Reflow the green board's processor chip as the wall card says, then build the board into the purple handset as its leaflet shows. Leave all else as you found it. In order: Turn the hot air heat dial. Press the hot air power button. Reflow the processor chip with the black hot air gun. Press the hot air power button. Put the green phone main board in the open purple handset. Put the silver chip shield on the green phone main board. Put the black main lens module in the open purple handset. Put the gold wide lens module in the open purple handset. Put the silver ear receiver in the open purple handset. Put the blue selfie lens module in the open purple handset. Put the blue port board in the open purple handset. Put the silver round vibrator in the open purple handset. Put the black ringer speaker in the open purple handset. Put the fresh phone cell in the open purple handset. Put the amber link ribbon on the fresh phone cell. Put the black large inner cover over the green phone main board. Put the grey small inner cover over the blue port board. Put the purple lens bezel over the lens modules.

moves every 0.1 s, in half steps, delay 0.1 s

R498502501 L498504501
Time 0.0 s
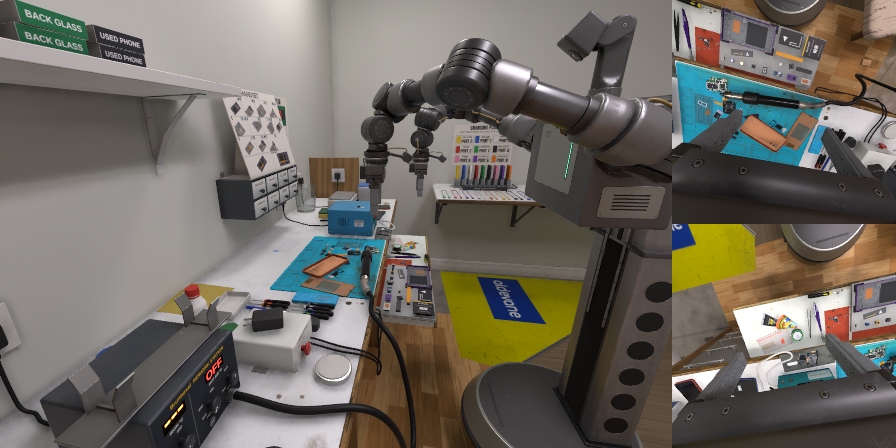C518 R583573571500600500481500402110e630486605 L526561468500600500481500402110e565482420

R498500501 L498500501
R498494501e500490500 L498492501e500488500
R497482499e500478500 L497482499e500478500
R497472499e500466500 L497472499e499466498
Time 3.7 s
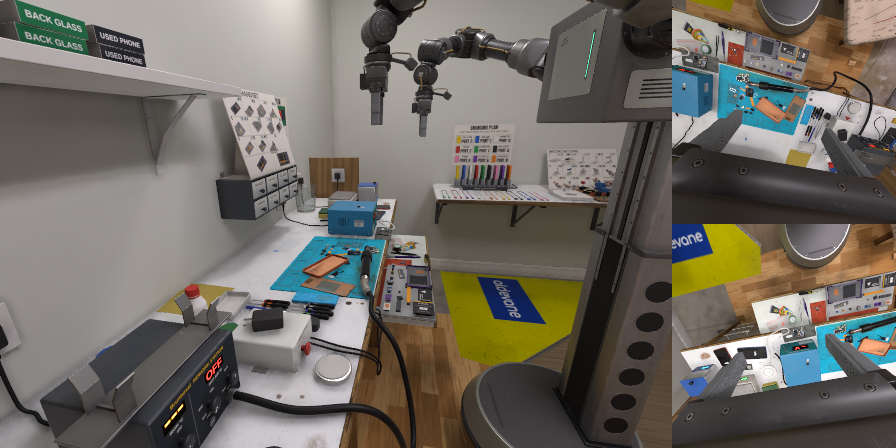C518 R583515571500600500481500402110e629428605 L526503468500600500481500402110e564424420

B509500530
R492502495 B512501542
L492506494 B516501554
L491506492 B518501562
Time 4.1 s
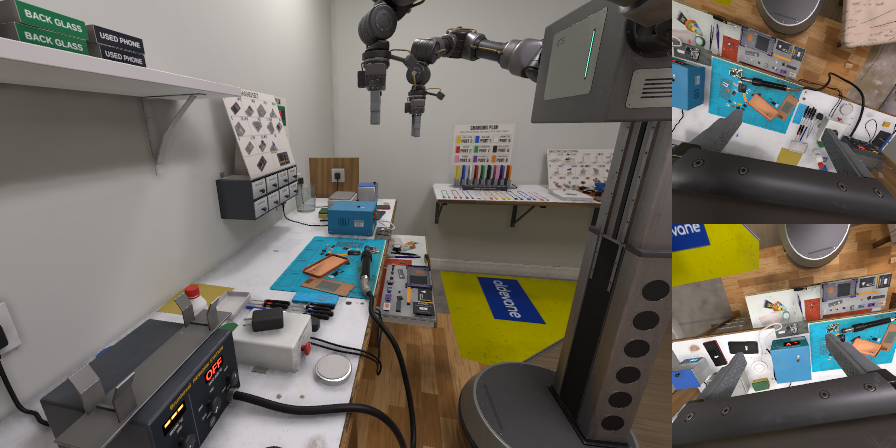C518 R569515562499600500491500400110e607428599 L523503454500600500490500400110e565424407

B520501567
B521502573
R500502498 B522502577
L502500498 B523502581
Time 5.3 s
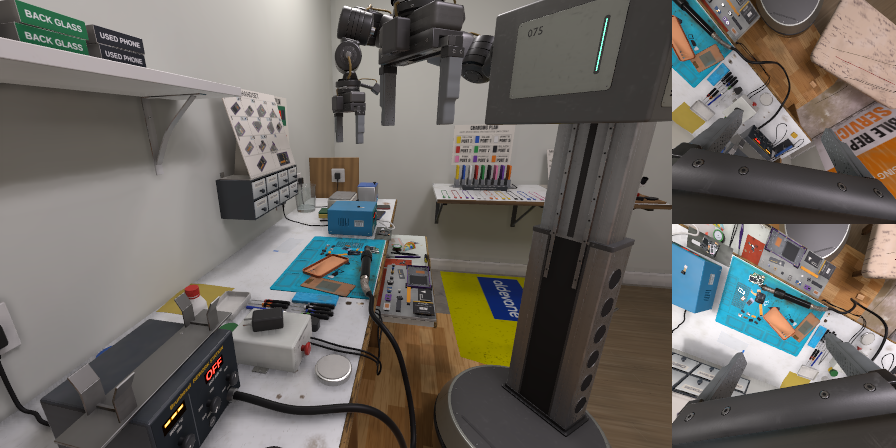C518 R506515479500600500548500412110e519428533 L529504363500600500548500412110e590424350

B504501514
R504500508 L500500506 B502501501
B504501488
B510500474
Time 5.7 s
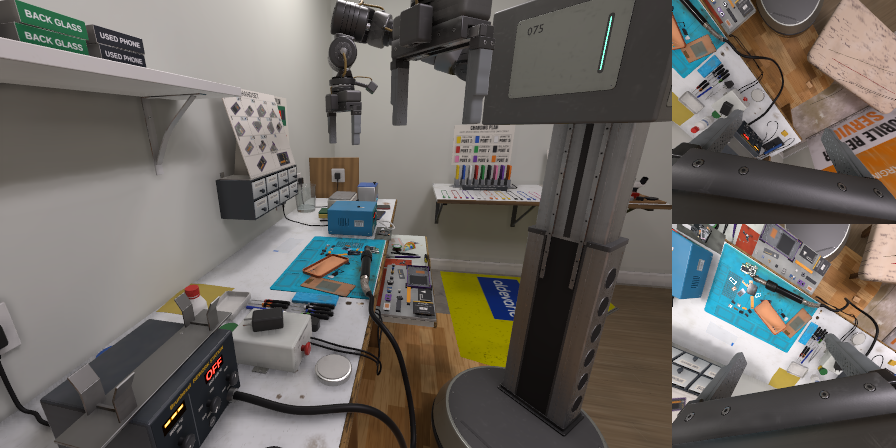C518 R504515474500600500551500414110e517428531 L530504358500600500551500414110e590424349

L495502502 B515500461
R492506499 B519500448
R493506502 L491506502 B523499439
L497502505 B526499428
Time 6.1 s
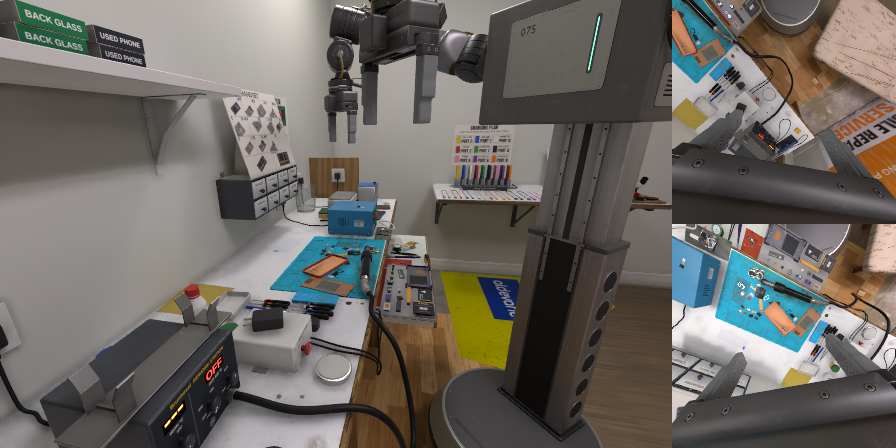C518 R501515487500600500541500409110e521428545 L514504370500600500540500409110e569424355

R501504506 B528498422
B530498418
R502502504 B531498415
B530498417
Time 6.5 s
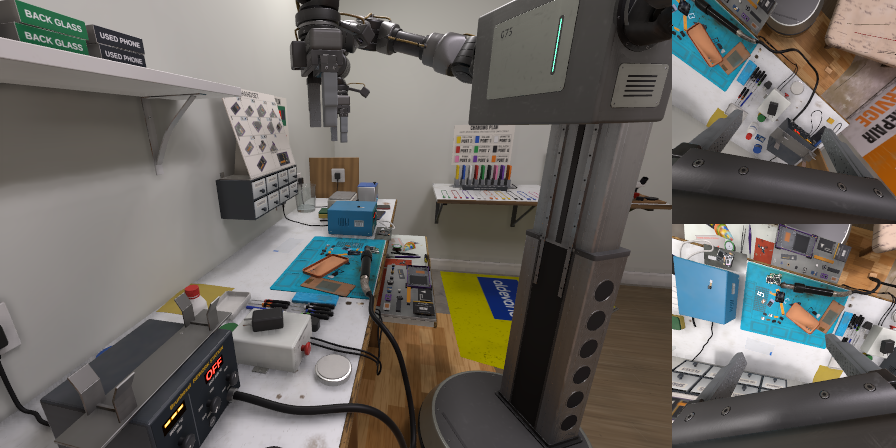C518 R501515514500600500520500402110e533428566 L488503397500600500520500402110e537424370

L498504500 B529498420
B528498425
B525498432
L504500499 B521498443
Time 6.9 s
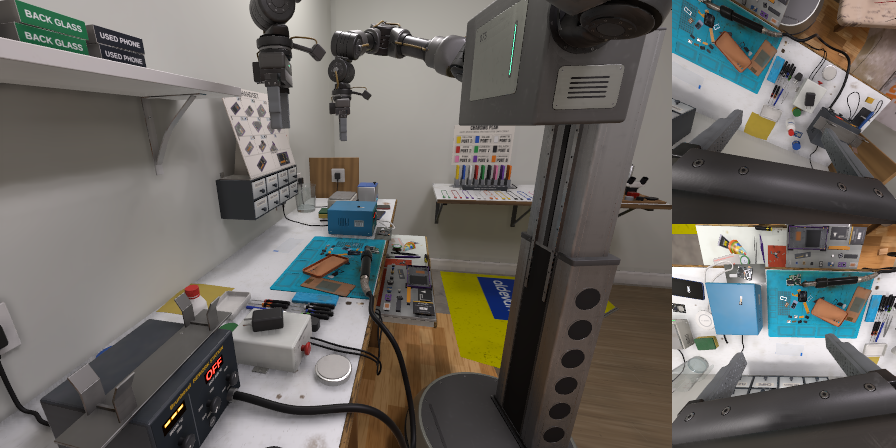C518 R506515540500600500498500400110e549428584 L467504429500600500498500400110e511424391

R501500498 B516499455
B512499468
L502500493 B508499481
R502500493 L501500491
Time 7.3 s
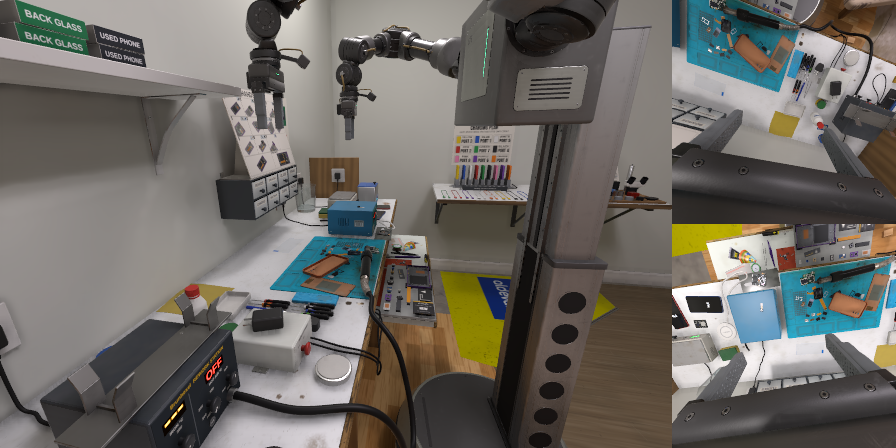C518 R511515555500600500486500401110e557428591 L460504449500600500486500401110e501424403

R500500494
hold
hold
hold
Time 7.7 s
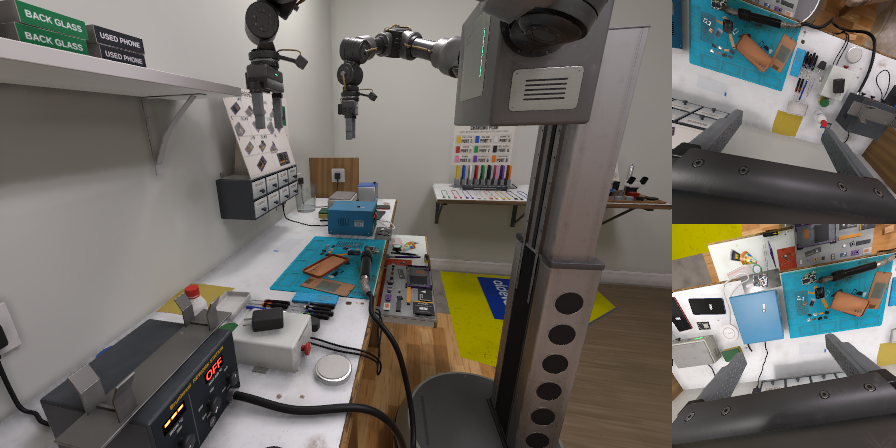C518 R512515554500600500486500401110e557428590 L459503448500600500485500401110e500424403

hold
hold
hold
L501502497
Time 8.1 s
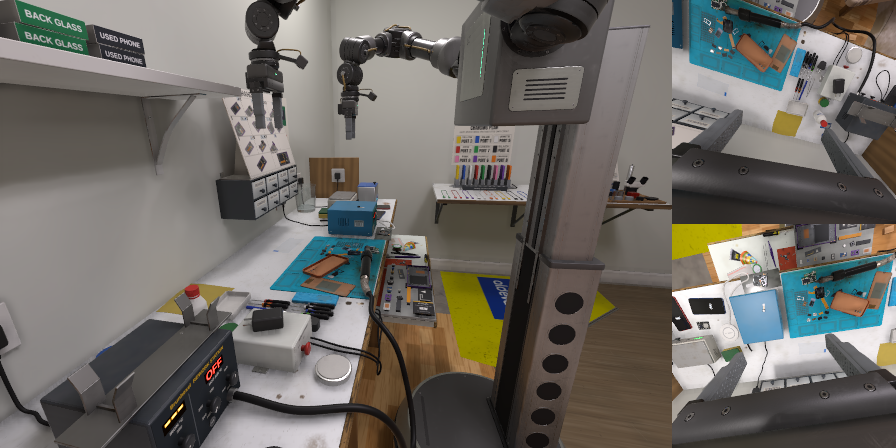C518 R511515554500600500486500401110e557428590 L459504448500600500485500401110e500424402

hold
B500500500
R497504499
R491506493497496503500
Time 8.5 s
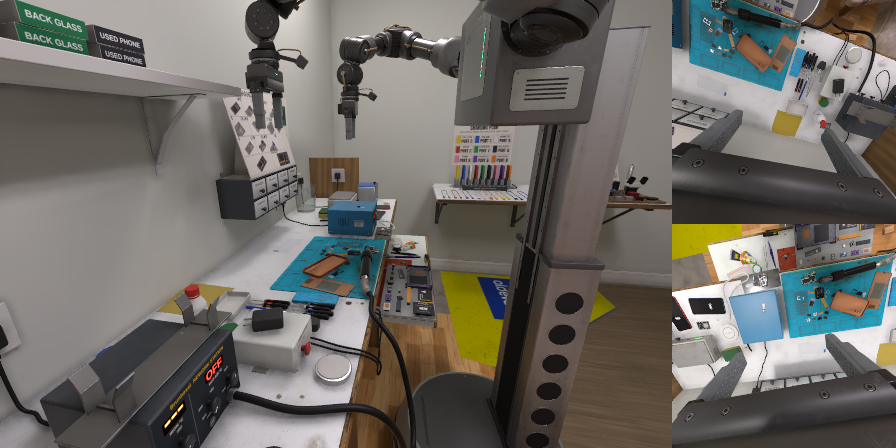C518 R511515554500600500486500401110e557428590 L459504448500600500485500401110e500424402

R479508482492492507500
R464510470488488513500e497528510
R450514460485484518500e494540513
R440516455480482522500e494550515
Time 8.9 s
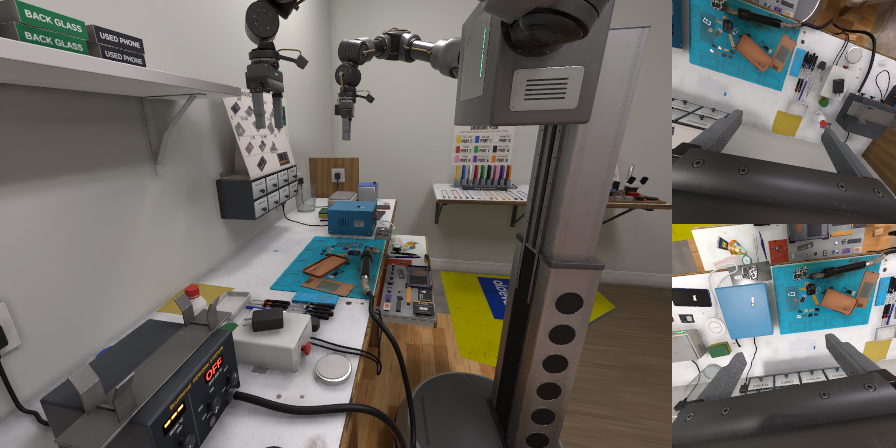C518 R505517549492599492494492400110e555433591 L459504448500600500485500401110e500424402

R430512450478482527500e494558515
R420506452478482533500e500566519
R413500456478484540500e505570520
R407492469477488544500e511572519
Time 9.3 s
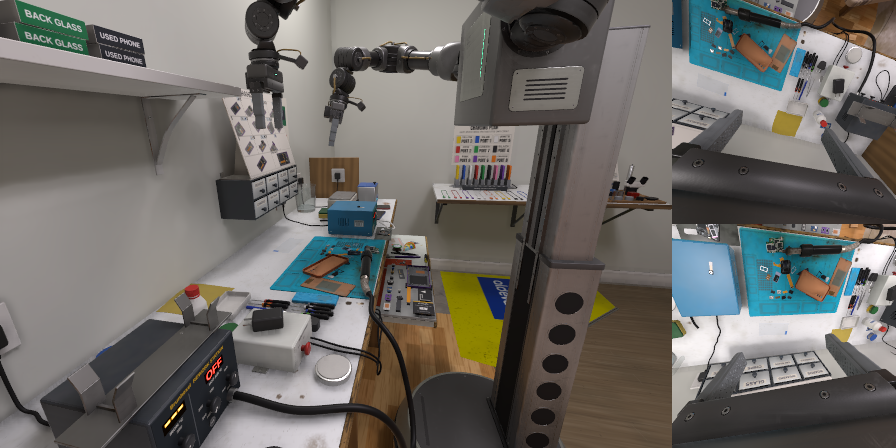C518 R489518539474593475510477403110e554445594 L459504448500600500485500401110e500424402

R401484484478492548500e515578518
R403478506483500548500e522580520
R403474532488506551500e530578519 Le501498502
R408472559492512549500e536576519
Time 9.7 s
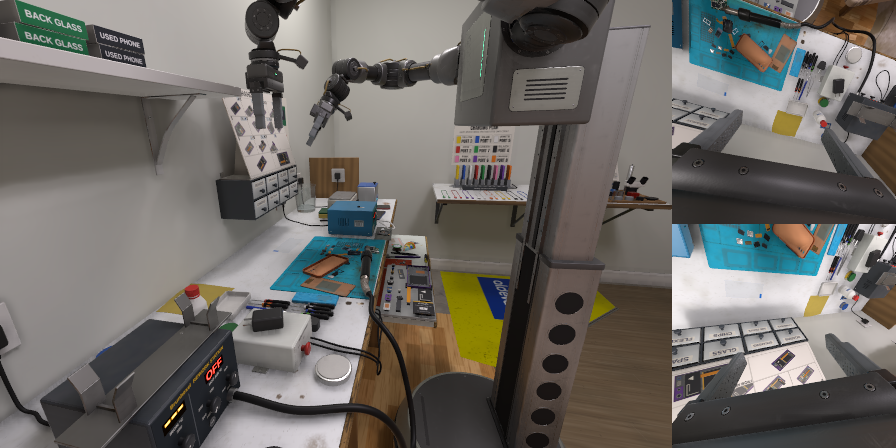C518 R469514539446577464521471407110e558461598 L459504448500600500485500401110e500424402

R418470586498518549500e543570519
R432470610505524545500e546564518
R446472631510530541500e550560516
R463478642512532536500e551556514
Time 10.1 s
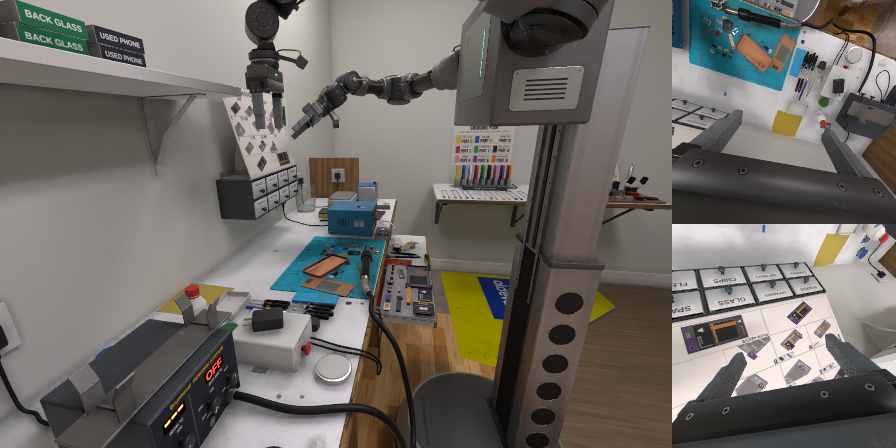C518 R454508560421557476514478403110e566474601 L459504448500600500485500401110e500424402

R478482650514534529500e551548512
R493486651517534524500e548536511
R504488645519534519500e544526510
R513490629518530515500e539522508
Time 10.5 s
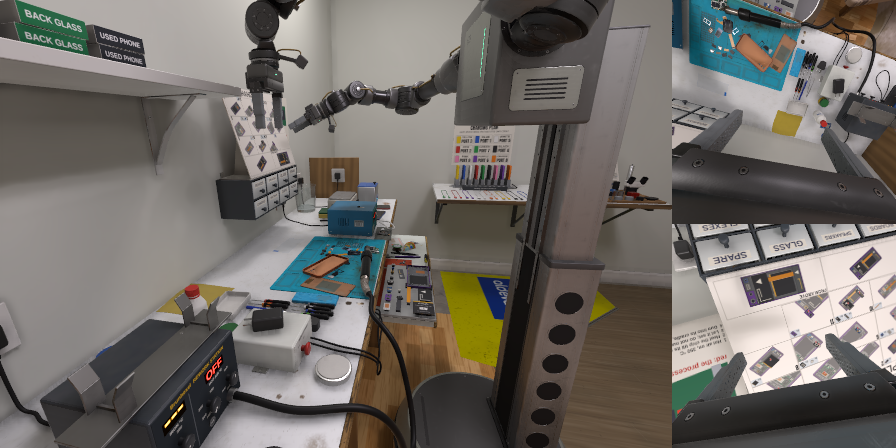C518 R452505589410544500495490401110e576482603 L459504448500600500485500401110e500424402

R518490612516526509500e534516507
R520494593513522506500e527512505
R517496566510516505500e520510504
R512498540508510504500e513506502
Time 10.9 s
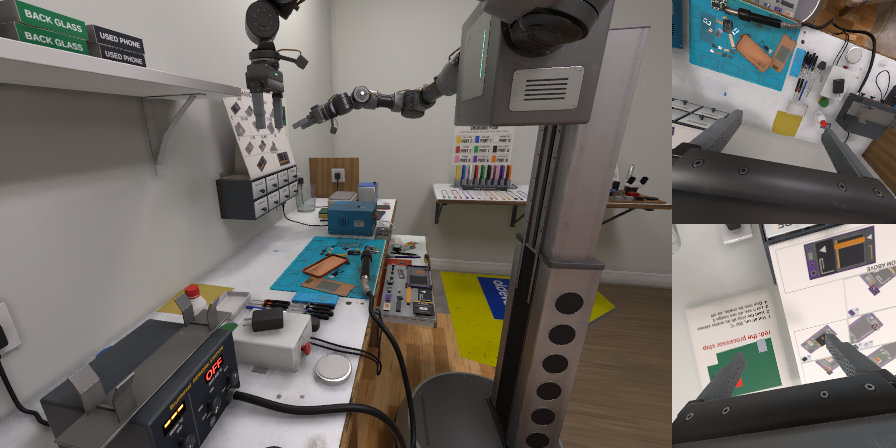C518 R456503609409538518480499402110e581484604 L459504448500600500485500401110e500424402

R507498519503506501500
hold
hold
R499502498
hold
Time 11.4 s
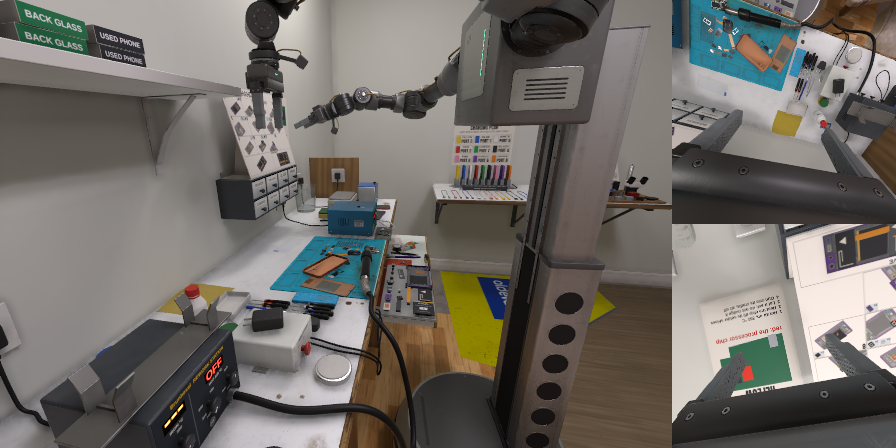C518 R456503611410538521478500403110e582485604 L459504448500600500485500401110e500424402

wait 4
L500502500
R500504500 L501504502502500499500
L505512507503502497500
L510522509506504494500
L514532516510506492500
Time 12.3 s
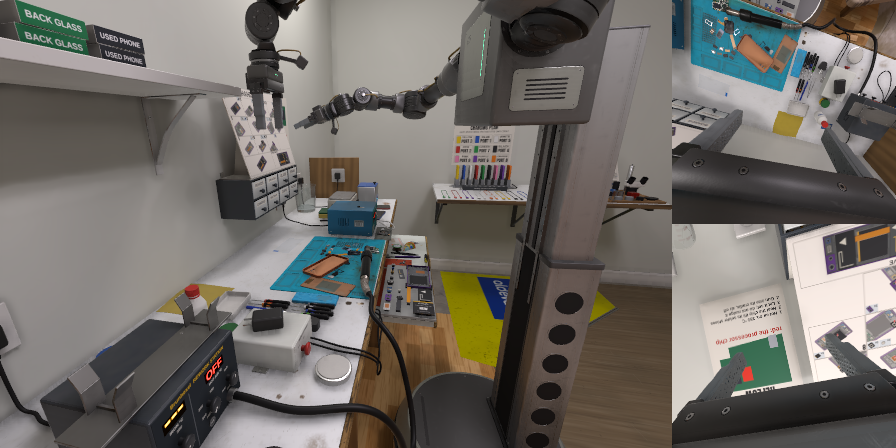C518 R456503611410538521478500403110e582485604 L460505449501600501484502401110e500425402

L518540521513508489500
L524546528519510487500e481546481
L528552531522510484500e478558474
L533556535526510483500e478566467
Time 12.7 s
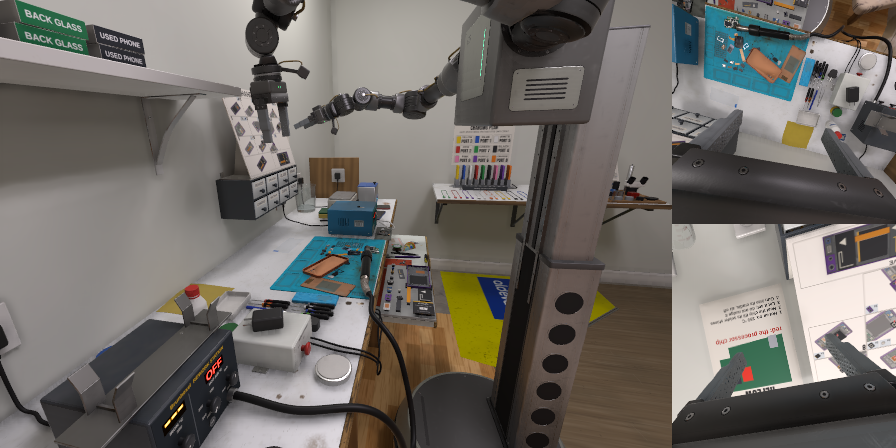C518 R456503611410538521478500403110e582485604 L464513454510599512479513403110e496434398

L534556537528510482500e481570469
L539558539532510483500e482580460
L540556541536508481500e486586458
L539554539540506480500e491594455
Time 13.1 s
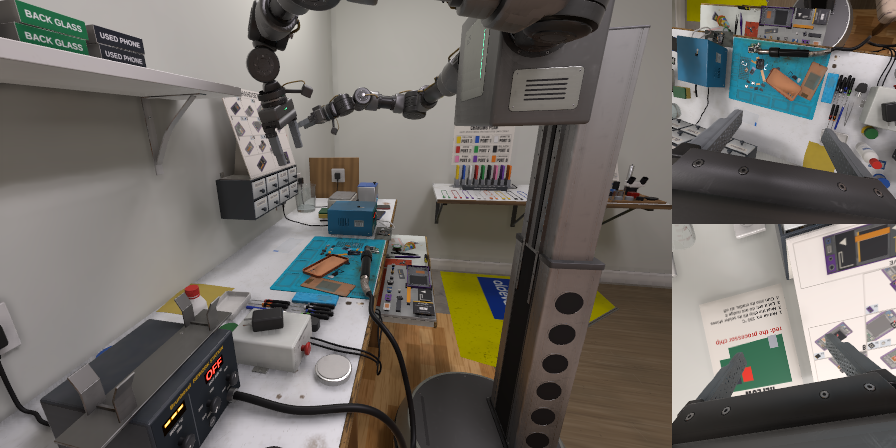C518 R456503611410538521478500403110e582485604 L471524462523593530476535410110e492450391

L538548536542504481500e495602449
L534544531545500482500e501608442
R501502497 L528540524545496484500e512612438
L519536517547490488500e519616434
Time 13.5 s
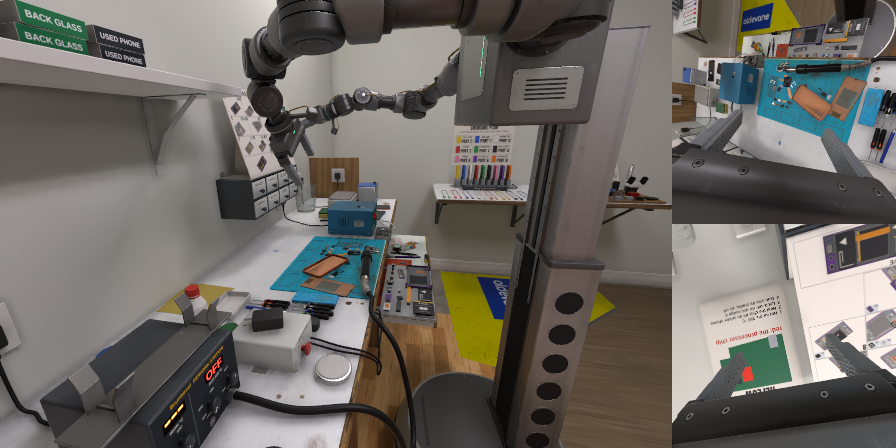C518 R456503611410538521478500403110e582485604 L479533469535576554480563425110e493471381

L511534507547486490500e529616431
L502532493545482491500e543612428
L492534477542478494500e553612427
L482534462539472497500e564606423
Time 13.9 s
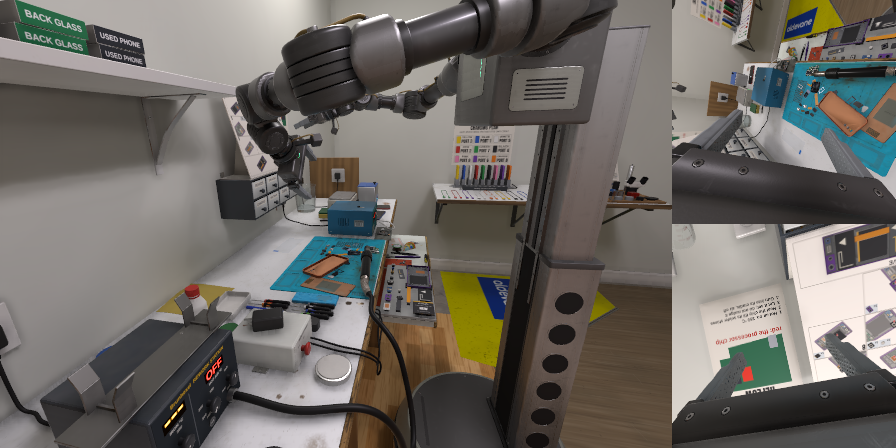C518 R456503611410538521478500403110e582485604 L480540470533553578492584447110e500494367

L475538445536468500500e574600419
L470540426531464504500e584590418
L467542412525462506500e591578420
L466546395520460508500e597568420
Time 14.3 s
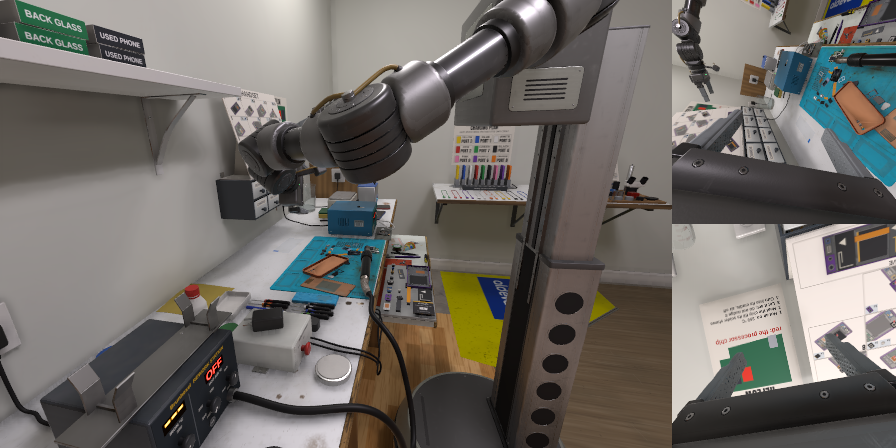C518 R456503611410538521478500403110e582485604 L475547458512533594501594467110e517512350

L469550380514458510500e601556418
L473548368508458512500e603544420
L479546359503460514500e603530426
L482544352499460515500e602518428
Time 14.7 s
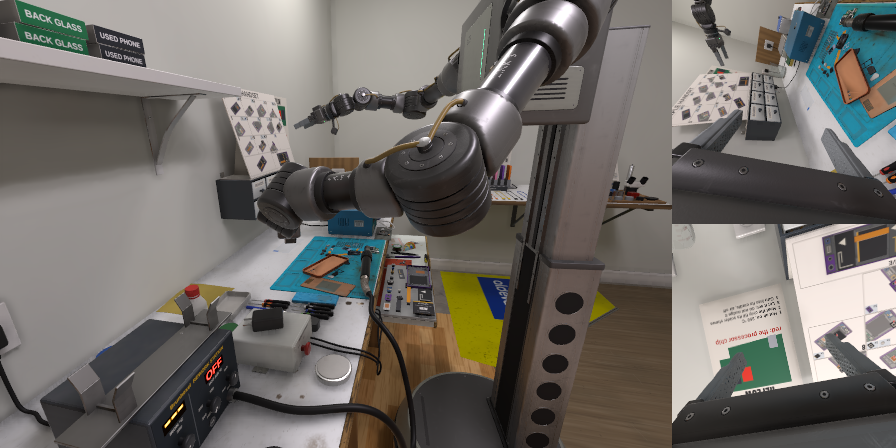C518 R456503611410538521478500403110e582485604 L468556433483524595502597476110e537522334

L489538345493462517500e599506432
L494530348489466517500e592496436
L499522352485470518500e585486441
L503514355483472517500e580478443
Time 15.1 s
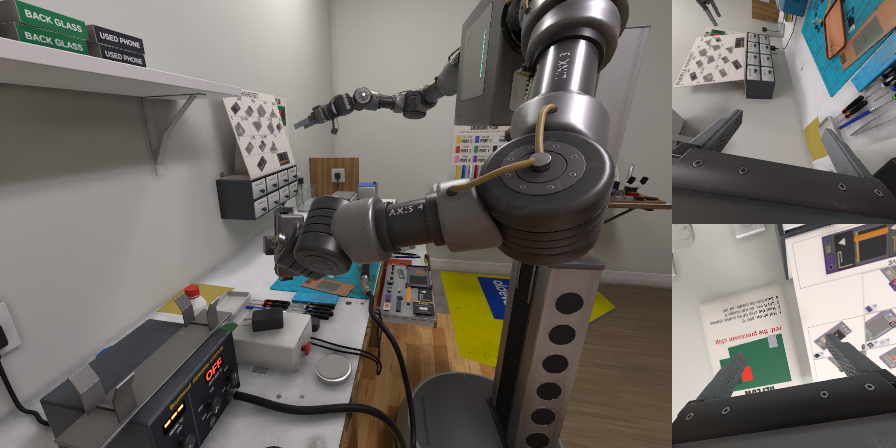C518 R456503611410538521478500403110e582485604 L466563402457526586497595470110e556521321

L507506362481474517500e573472447
L508500370481478517500e566468454
L511494384480482515500e556466459
L509488397480484515500e547464465
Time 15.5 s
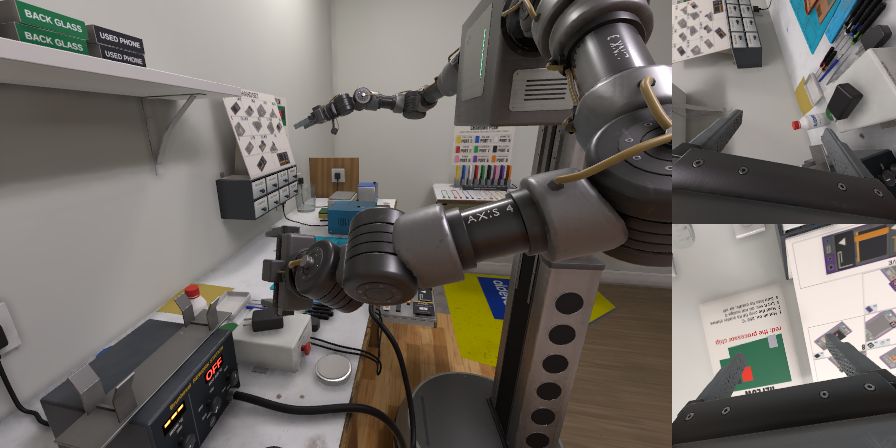C518 R456503611410538521478500403110e582485604 L468563374440531574492590456110e569515311

L508484406481486513500e542464468
L506482420483490512500
L505482430483492512500
L504482444485494512500
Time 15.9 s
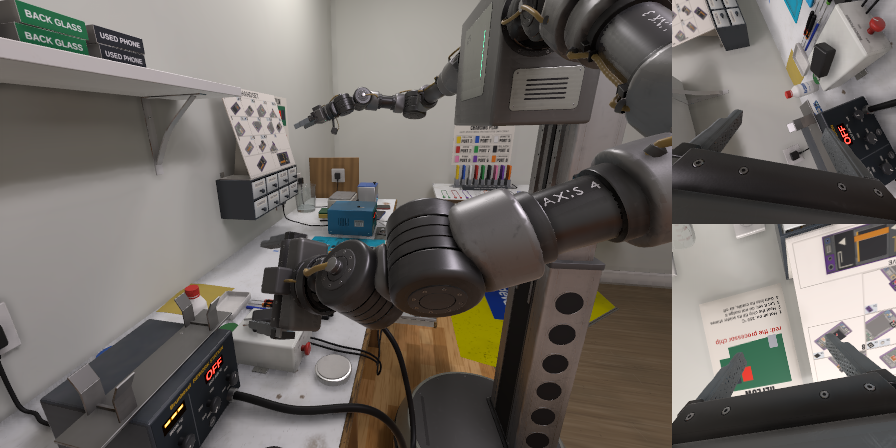C518 R456503611410538521478500403110e582485604 L469560356431534564488582444110e576507305

L503484454486494509500
L502486463489496506500
L502488474493498505500
L500492481495498504500
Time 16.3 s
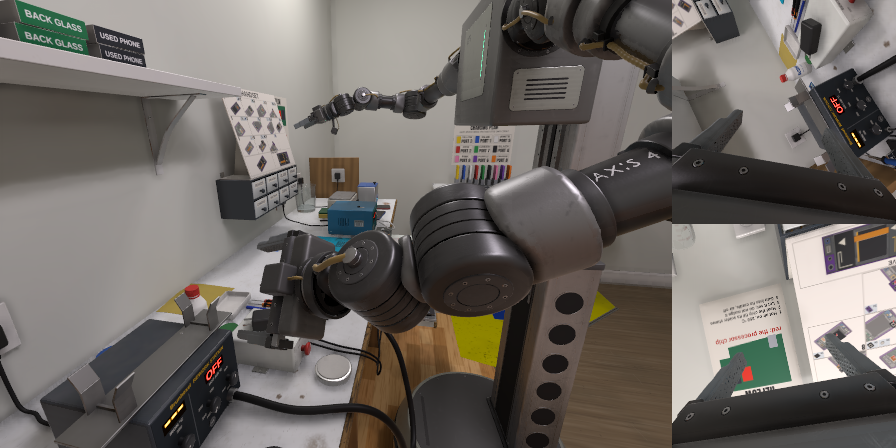C518 R456503611410538521478500403110e582485604 L470556346427535558486576436110e579502302

L500496489
hold
hold
hold
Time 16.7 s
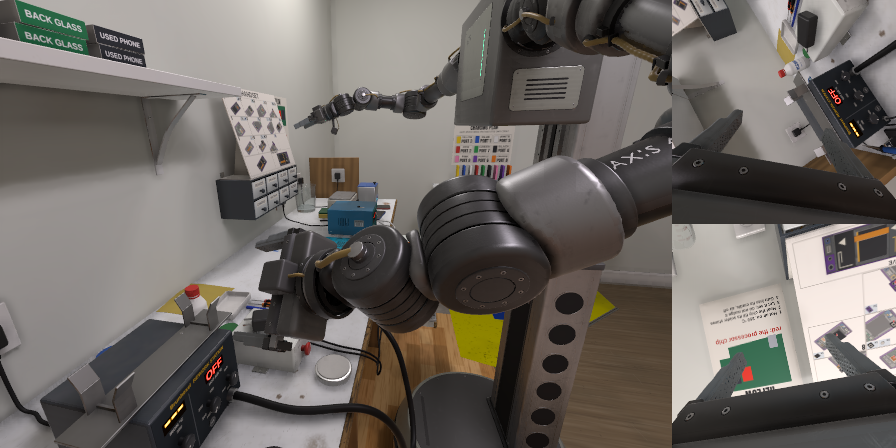C518 R456503611410538521478500403110e582485604 L470555345426535557485575435110e579501302

hold
hold
L500504500
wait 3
R514512487503492497470 L495520498498500501460
R533524472507484491500 L489542493498500501460
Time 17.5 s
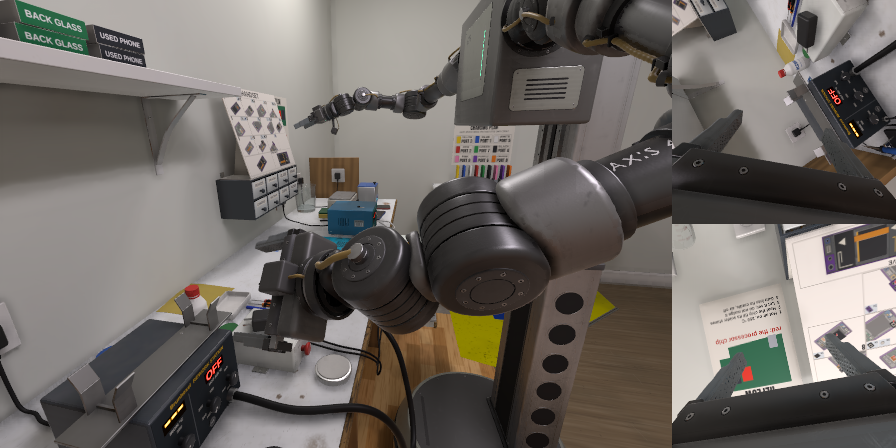C518 R456503611410538520478500402110e583484605 L470555345426535557485575435110e579502302

R558540448512474481500 L483574487500500500460
R578552431515464476500 L477596483500500500460
R591560420516458473500 L474610479500498500460
R594564418517458471500 L471614478500498500460
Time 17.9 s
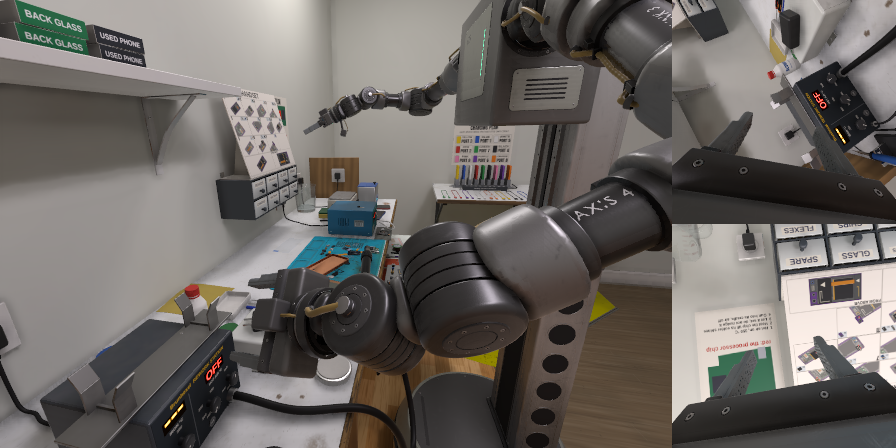C518 R469511600413548506498510401080e593479608 L466571342426535557485574435070e572514310

R593564419517458471500 L471612478499498498473
R593564421517458471500 L471608483497498499500
R595566420515456471500 L469592490
R596564422515456471500 L466572501
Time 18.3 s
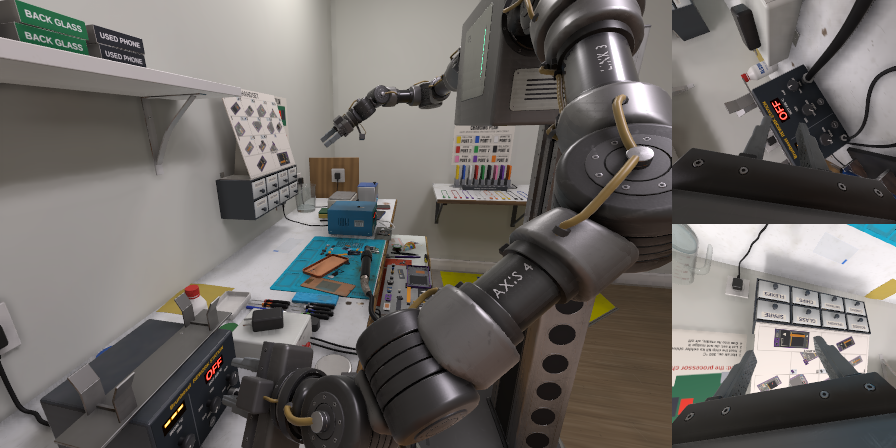C518 R488523583424564490530520407080e601474610 L460592338425535557485574435036e555524324

R596562424517458471500 L464546512
R593560427515460471500 L465530521
R573546443511468477500 L472520518
R551532459507476485500 L481514511
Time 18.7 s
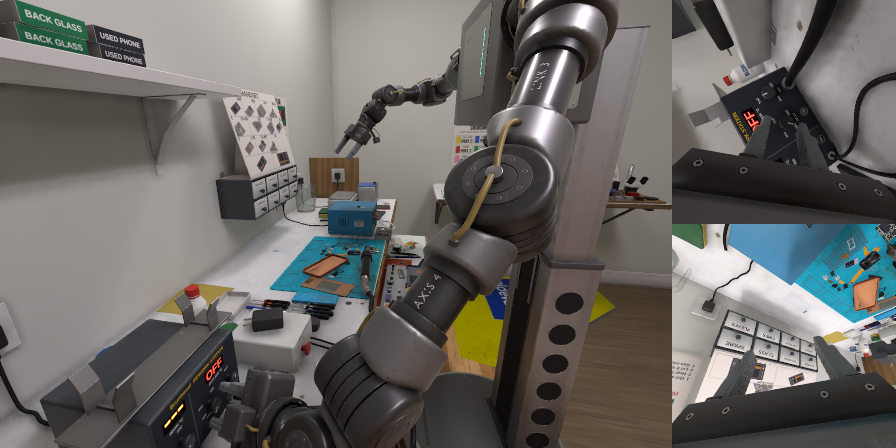C518 R507535569442579479558521421080e602473610 L453600341425535556485574434036e540526337

R525518481506488492500 L491508503
R510510492
hold
hold
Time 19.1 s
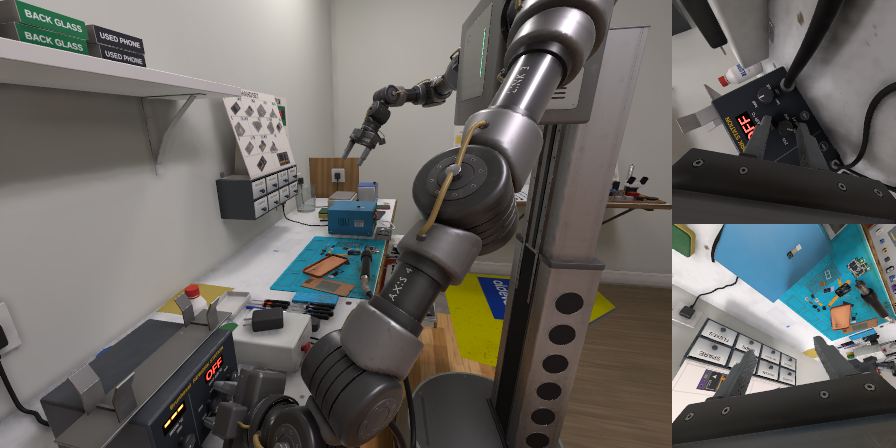C518 R511538565448582478565521427080e601474610 L452601342425536556486574434036e537526339

hold
L498502501500500500478
hold
hold
hold
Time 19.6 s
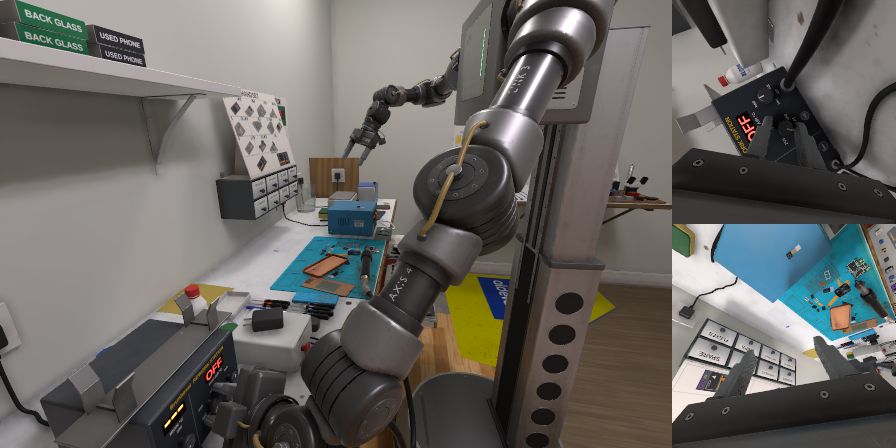C518 R511538565448582477565521426080e601474610 L452602342425536556486574434021e537526339

hold
hold
hold
L501502502502500499490
hold
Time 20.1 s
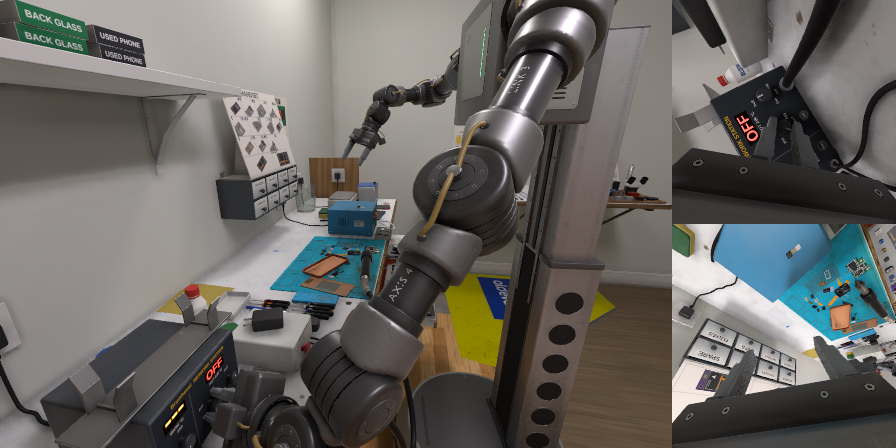C518 R511538565448583477565521427080e601474610 L452602342425536556486574434021e537526339

hold
L501504502482500504500
L501504502465500508500
L500504500447502512500
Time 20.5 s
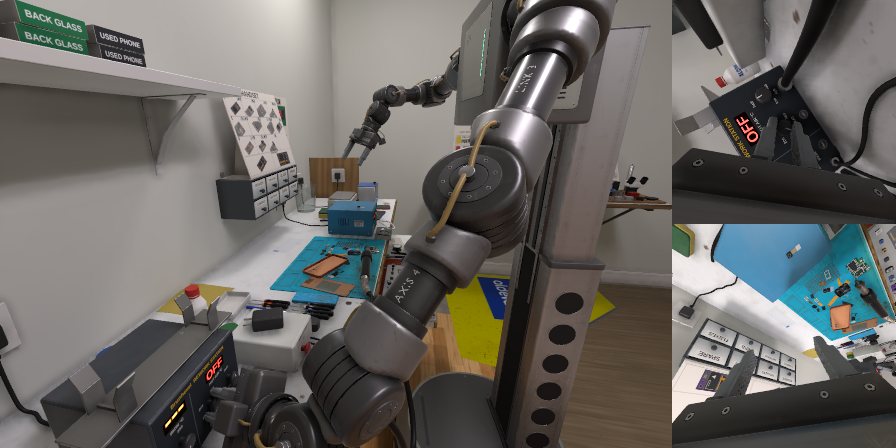C518 R512538565448582477565521427080e601474610 L452602342424540551485565426021e543526334

R497502499 L502502499437502513500
L500502500427502515500e572500456
L500502500421502517500
L500502500419500517500
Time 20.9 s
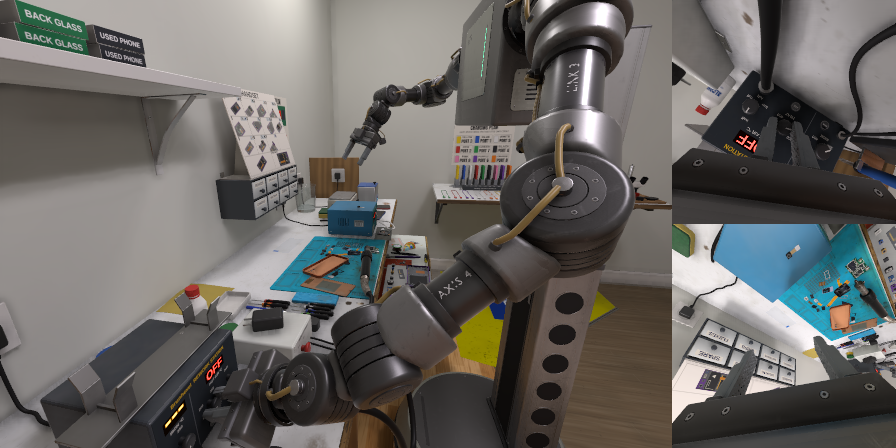C518 R512538565448582477565521427080e601474610 L451602342419552528480521404021e558527326

L500502500419500517500
L501502502421502517500
L499502503425502516500
L499500503431502515500
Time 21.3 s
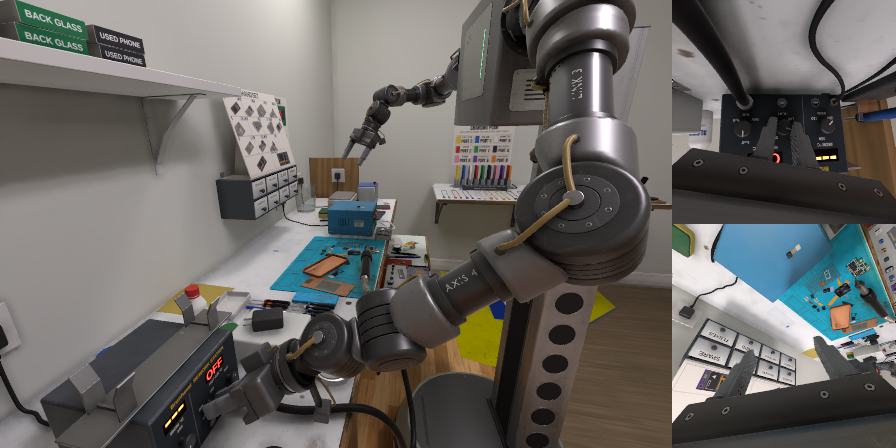C518 R511538565448582478565521426080e601474610 L451602341413550499481464409021e562531329

L499500504439502513500e491524535
L499500504458500508500
L499500504480500505500
hold
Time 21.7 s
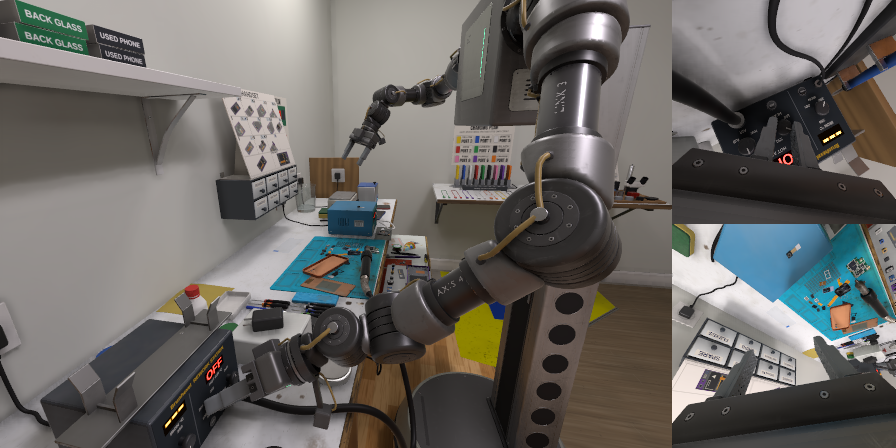C518 R511538565448583478565521427080e601474610 L451602341410542485483437424021e560534334

hold
hold
L500502500500500500500
hold
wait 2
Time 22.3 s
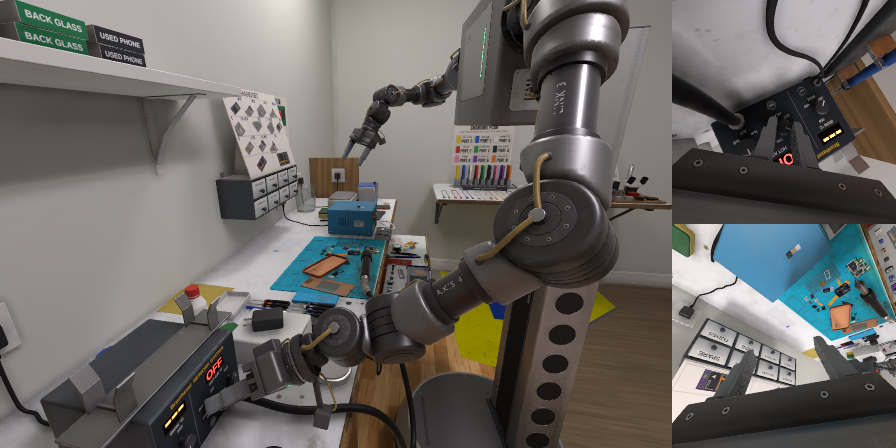C518 R511538565448582477565521426080e601474610 L451602341410542485483437424021e560534334

hold
hold
hold
hold
L501502502500500500514
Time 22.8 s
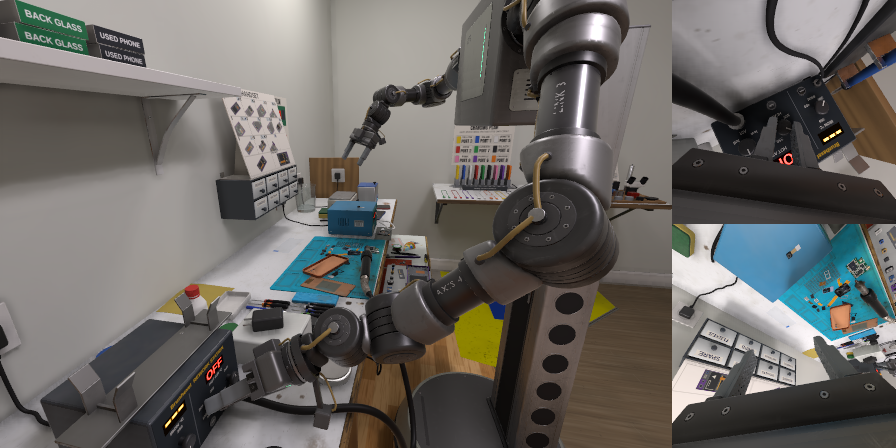C518 R511538565448582477565521426080e601474610 L451602341410542485483437424021e560534334

L499502504501502502500
hold
L501502502504500501500
L501502502526500495500
